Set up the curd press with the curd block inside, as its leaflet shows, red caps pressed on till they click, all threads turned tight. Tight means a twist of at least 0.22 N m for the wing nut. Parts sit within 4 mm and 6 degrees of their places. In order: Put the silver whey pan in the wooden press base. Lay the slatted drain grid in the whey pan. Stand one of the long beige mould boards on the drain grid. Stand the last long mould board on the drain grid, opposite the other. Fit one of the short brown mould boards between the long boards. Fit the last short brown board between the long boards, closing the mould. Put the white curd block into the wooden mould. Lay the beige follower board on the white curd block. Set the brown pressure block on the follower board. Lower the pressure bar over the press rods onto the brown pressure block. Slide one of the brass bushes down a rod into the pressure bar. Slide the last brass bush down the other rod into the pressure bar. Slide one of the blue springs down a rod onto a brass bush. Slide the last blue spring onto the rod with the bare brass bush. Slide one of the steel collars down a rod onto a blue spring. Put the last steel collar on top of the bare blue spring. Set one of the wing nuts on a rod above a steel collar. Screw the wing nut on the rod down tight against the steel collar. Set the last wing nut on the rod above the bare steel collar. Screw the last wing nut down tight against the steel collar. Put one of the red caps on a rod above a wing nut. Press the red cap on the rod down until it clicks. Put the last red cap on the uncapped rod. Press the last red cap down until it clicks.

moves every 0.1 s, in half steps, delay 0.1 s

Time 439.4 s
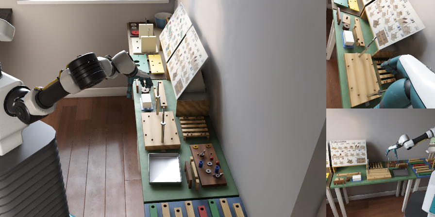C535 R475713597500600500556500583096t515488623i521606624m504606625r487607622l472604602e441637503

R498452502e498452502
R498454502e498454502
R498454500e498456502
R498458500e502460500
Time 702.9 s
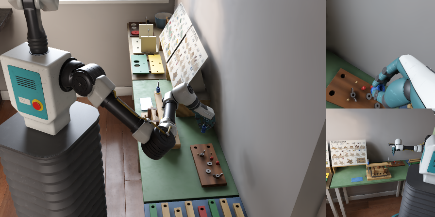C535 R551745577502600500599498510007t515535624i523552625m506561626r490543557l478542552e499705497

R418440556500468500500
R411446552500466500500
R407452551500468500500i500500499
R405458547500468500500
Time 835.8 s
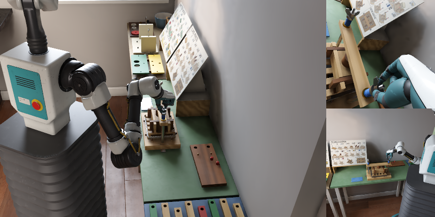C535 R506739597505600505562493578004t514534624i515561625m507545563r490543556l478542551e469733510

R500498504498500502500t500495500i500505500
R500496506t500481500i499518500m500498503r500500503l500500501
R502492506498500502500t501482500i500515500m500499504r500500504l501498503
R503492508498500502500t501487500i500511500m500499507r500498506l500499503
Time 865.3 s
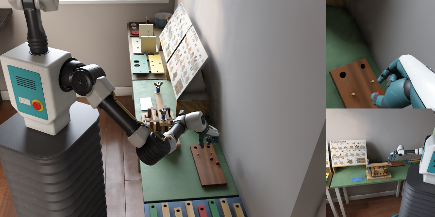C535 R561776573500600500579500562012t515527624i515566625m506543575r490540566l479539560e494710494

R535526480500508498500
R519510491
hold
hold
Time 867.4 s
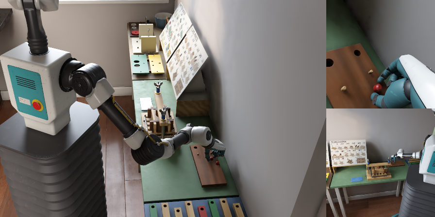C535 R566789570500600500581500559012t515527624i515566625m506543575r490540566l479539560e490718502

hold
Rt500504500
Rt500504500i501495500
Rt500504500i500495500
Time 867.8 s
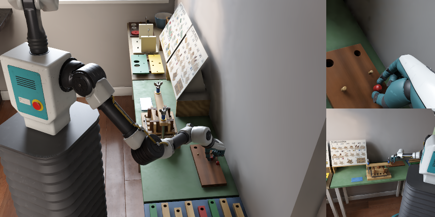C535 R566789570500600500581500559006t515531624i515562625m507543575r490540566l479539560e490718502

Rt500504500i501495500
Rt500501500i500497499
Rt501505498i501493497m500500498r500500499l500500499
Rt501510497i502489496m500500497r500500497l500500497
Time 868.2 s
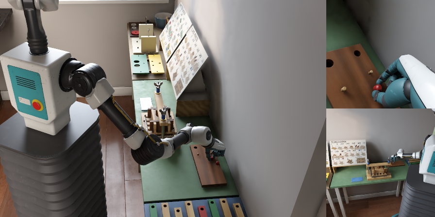C535 R566789570500600500581500559004t515533625i516560626m506543575r490540566l479539560e490718502

Rt501513496i502487496l501500497
Ri502489496m500500497r500500497
Rt501513496i502488496m500500497r500500497l501501497
Rm500500497
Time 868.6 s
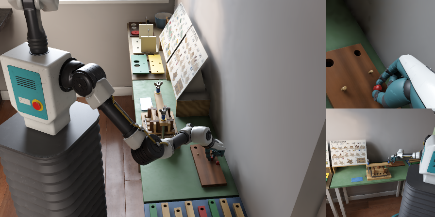C535 R566789570500600500581500559002t515534624i516558625m507544571r490540563l479539557e490718502

Rt502513496i502489496m500500497r500500497
Rm500500497r500500497l500500498
R498494502
R494476504m500500497r500501497l500500498
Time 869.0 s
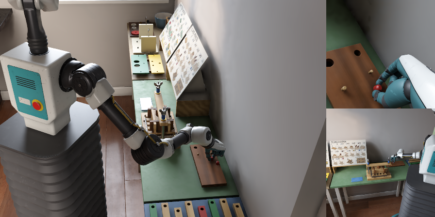C535 R566789570500600500581500559002t515534624i516558625m507544567r490540559l479540554e490718502

R489454513500498500500
R472434536500492498500t502509498i501493498m500500497l500501498
R456424557500488498500t501506499i500496499m500501498r499502499l500501499
R445422572500486500500t501506498m500501500r499502500l500501500
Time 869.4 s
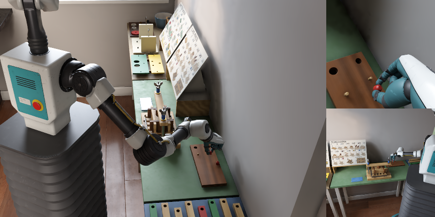C535 R562780574500600500579499562003t515534624i516559625m507544564r491541557l479541552e491715499

R441422578500486500500t501507498i500494498
R441426580500486500500t501508497i501492497
R439428580498484500500t501509497i501490497m500500499
R440428582500484500500t501510497i502489497r500500499l500500499
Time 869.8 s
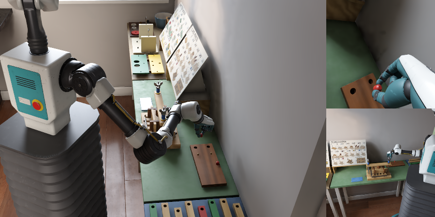C535 R551766589501600500573499569003t515534624i516559625m507545565r490543557l478541552e492716502

R438432583500486500500t501511497
R438434583500486500500t501507498i501493498m500500499
R436434585500484500500t501505498i501495498m499500500
R436438585500484500500m500500501r500500501l501500501
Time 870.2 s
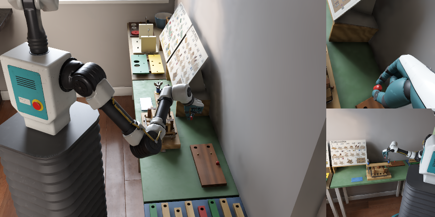C535 R539752606501600500565499576003t515534624i516559626m507545563r490542556l478541551e487724516

R434438587500486500500m500500502r500500502l501500502
R434440587500486500500t500506499
R434442587500486500500
R434448587500486500500
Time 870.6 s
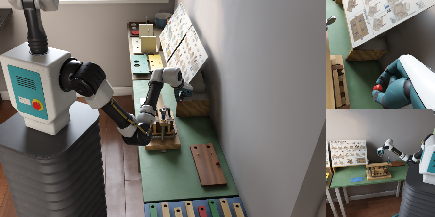C535 R524740625501600500556499583003t515534624i516559625m507545565r490542558l479541553e475730544

R432450589500486500500
R430456589500484498500
R428462591500484498500
R430474589500486498500
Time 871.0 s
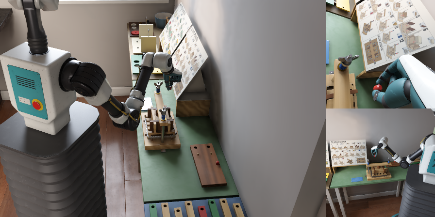C535 R513732641502600500548499588003t515534624i516559625m507545565r490542558l479541553e465728562

R434482583500488500500
R448496562500490500500
R465502543
R483504519
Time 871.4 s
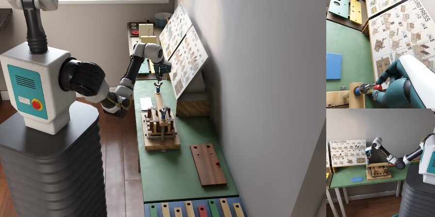C535 R501730656502600500541499591003t515534624i516559625m507545565r490542558l479541553e452721578

R492498507502498500500
hold
hold
hold
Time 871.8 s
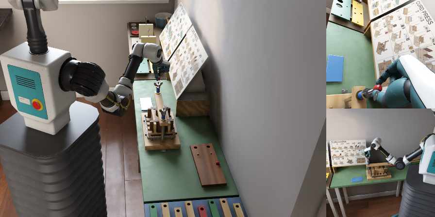C535 R500731657502600501540499592003t515534624i516559625m507545565r490542558l479541553e452721578

hold
R496498498
R496498496
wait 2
Rt502506499i500495499m500500501
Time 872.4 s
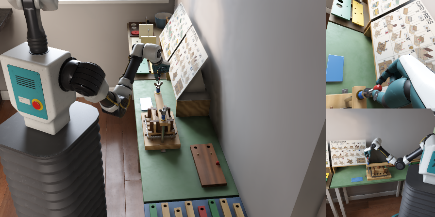C535 R500731657502600501540499592003t515534624i516559625m507545565r490542558l479541553e452722578

hold
hold
R498498498498500500500
R496500498496500502500
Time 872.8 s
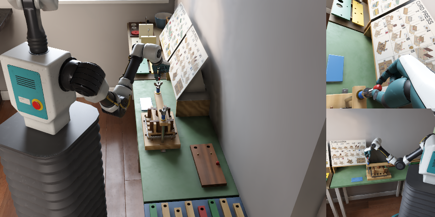C535 R500731657502600501540499592003t517534625i516560626m507545566r490542558l479541553e452722578

R496500498494500502500t500505498i501494498
R496500498494500502500
hold
hold
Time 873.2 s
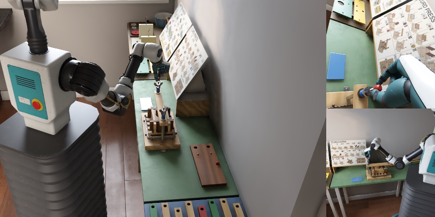C535 R500731657500600497540502592003t517534624i516559626m507545566r490542558l479541553e452721579

hold
R496498500
R496502498
R496506498
R498506498t499505499
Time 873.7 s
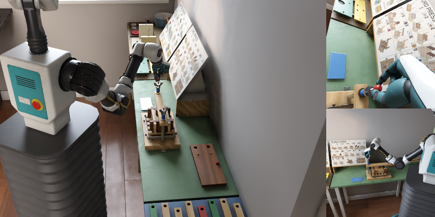C535 R499732657500600497540503592003t517534624i516559625m507545566r490542558l479541553e452721579

R498504500
R498504500
hold
R496500498
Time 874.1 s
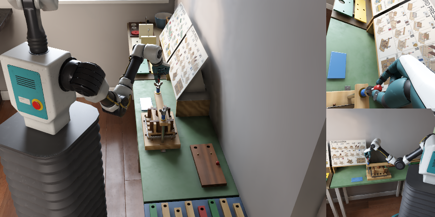C535 R499734657500600497540503592003t515533624i516559625m507545566r490542558l479541553e452721578

hold
hold
hold
R498498498
R498500498t500505499i501496499
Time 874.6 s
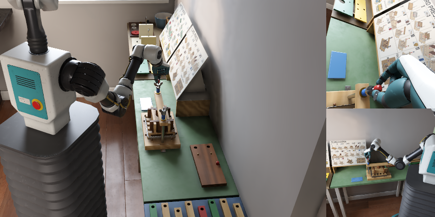C535 R499734657500600497540503592003t515533624i516559625m507545566r490542558l479541553e452721578

Rt500502500i500499500
Rt500499500i500501500
Rt500496500i499503500
Rt500494500i499505500
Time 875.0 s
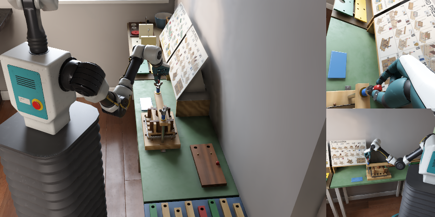C535 R499734657500600497540503592005t515533625i516560626m507545566r490542558l479541553e452721578

Ri499506500m500500502r500500502l500498502
Rt500497500i500504500m500501503r500501503l500498503
Rm500499506r500498506l500499502
Rl500500502
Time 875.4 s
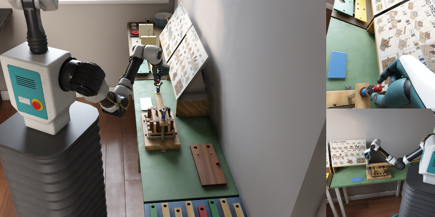C535 R499735657500600497540503592013t515528625i515566626m507545568r490542560l478540555e452722578

Rm499499504l500500502
Rr500500502
R498484500m500500502l500500502
R496470498r500500501
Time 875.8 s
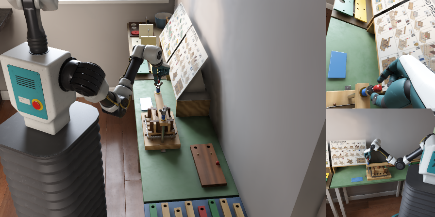C535 R499734657500600497540503592013t515527625i515566626m506544573r490540565l478539557e452722578

R493468486502500500500m500500501l501500502
R488478475504500500500
R490492473504500500500
R490502479504500500500
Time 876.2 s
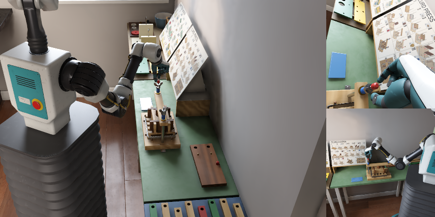C535 R498730654500600499540501592013t515527625i515566626m506544574r490540566l479539559e452722577

R495510486
R496514494
R498516498
R498520498i499499500
